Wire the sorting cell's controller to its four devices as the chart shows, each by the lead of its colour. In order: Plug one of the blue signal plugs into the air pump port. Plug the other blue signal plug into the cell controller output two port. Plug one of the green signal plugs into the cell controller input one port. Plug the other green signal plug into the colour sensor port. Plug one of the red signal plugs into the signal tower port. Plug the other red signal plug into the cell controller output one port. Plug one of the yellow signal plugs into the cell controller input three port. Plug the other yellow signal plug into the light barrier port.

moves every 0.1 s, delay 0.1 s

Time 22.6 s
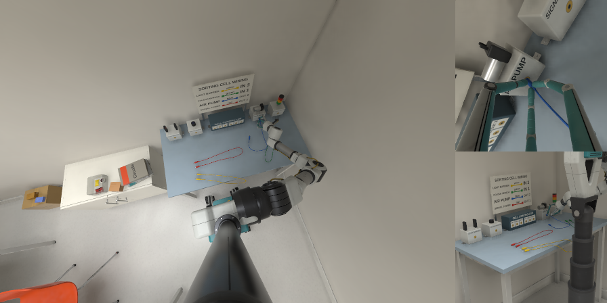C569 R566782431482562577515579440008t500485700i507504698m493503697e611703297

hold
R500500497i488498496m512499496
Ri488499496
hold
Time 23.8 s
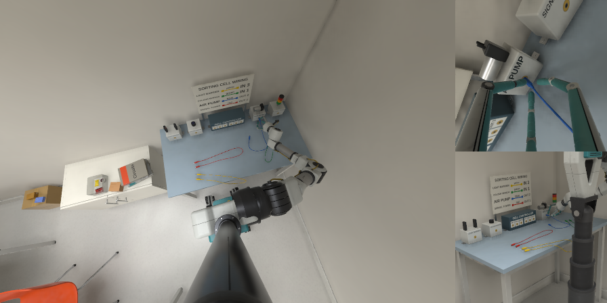C569 R567783430482561577514579440024t500482700i516510700m484510700e611703296

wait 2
R500493495e502499496
R500487490
R497481480501501500500
R493478469501502500500
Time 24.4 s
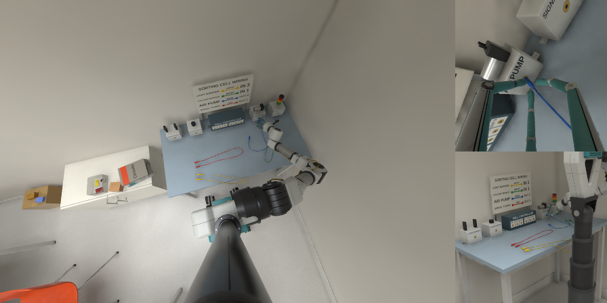C569 R567782429482561577514579440023t500482700i516509700m484509700e611703295

R484481457503505500500
R477484447504508501500
R470489441505510501500
R468492438505512501500e492532449
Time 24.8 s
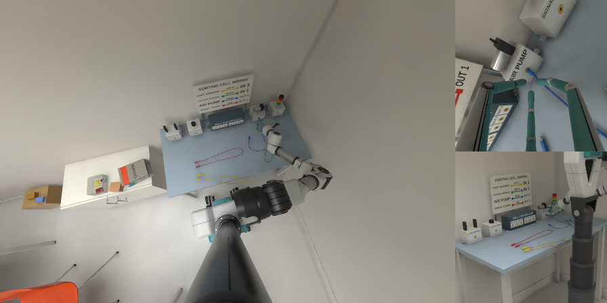C569 R563777418484560578512580441023t500482700i516509700m484509700e615702286

R466494438504514500500
R465496438502515500500
R465496439499515500500
R466497442496514500500
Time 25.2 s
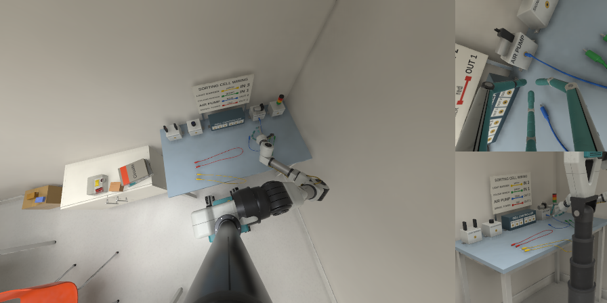C569 R552775398496557582503582443023t500482700i516509700m484509700e610715270

R468498446494512500500
R471500453494510500500
R475503461494508500500
R479506470495506500500
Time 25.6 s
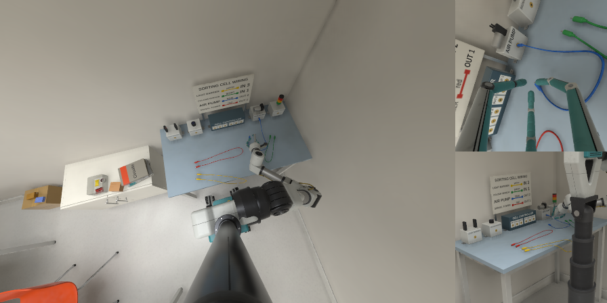C569 R545775384506561579496579439023t500482700i516509700m484509700e606720266

R485507483497505500500
R491508493498503500500
hold
R498503500
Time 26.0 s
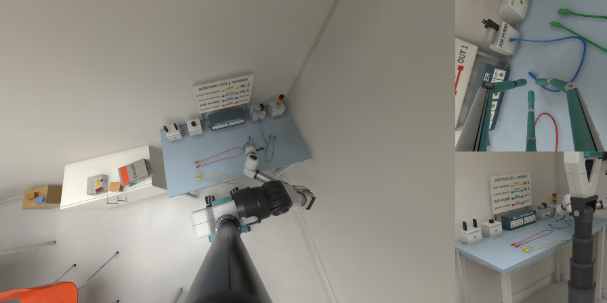C569 R540778377510564576492577436023t500482700i516509700m484509700e600726264

hold
hold
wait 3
R500502504i499499500
R501506510t500510497i487492495m512493496
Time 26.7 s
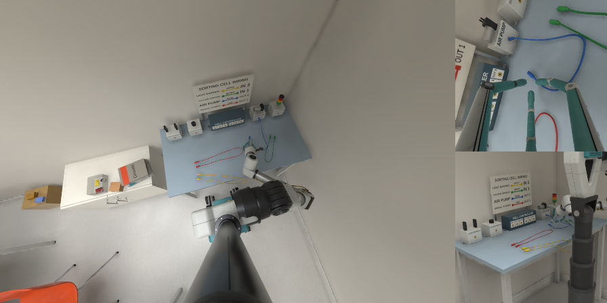C569 R540778377510564576492577436023t500482700i516509700m484509700e600726264

R502512519t500502500i497498500m502499500
R503517525t500506498i492495497m507496497
R503521528500500501500t500517494i480488491m520488491
R504522527t500499501i503502501m498501501e490506511
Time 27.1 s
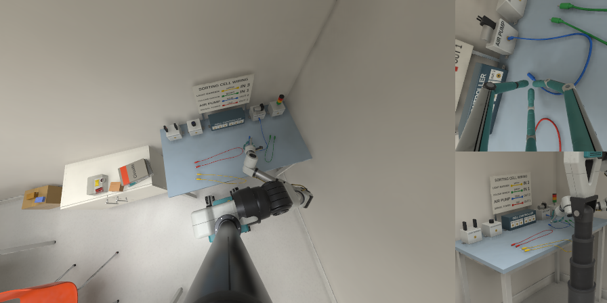C569 R541782383510564576492577436006t500489698i507504697m492505697e598727267

R503522522
R502520516
R501516509
R500511505
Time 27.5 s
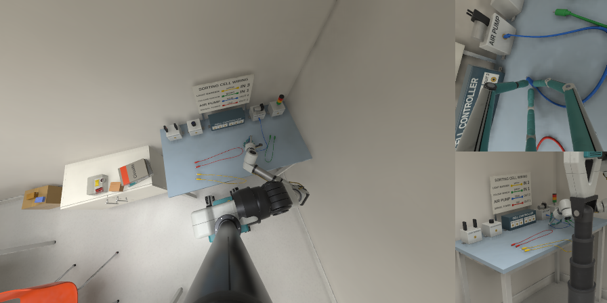C569 R542789389510565576491576436013t500486699i511506699m489506699e595729269

R500506501
hold
Ri501503501m499503501
hold
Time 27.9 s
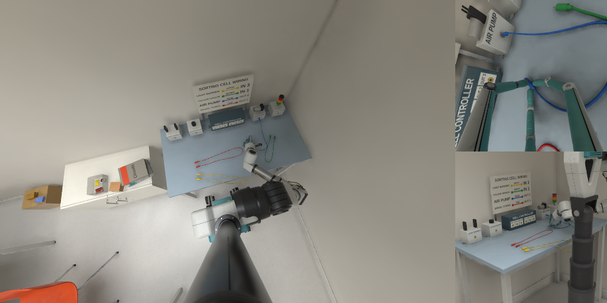C569 R542791391510564576491577436013t500486699i511504698m488504698e594730270

Ri502505502m499504502
Rm499505502
Ri485494495m515494495
Ri480492492m520492492
Ri483494494m516494494
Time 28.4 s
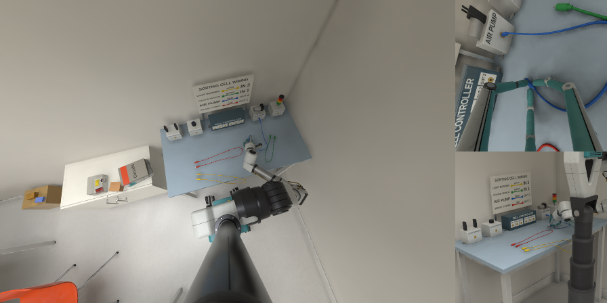C569 R542791391510564576491577436010t500486699i509503698m491504698e594730270

R499499500i485499495m515498495
Rt500501500i486500496m515500496
Ri486501496
R499499499m514499496
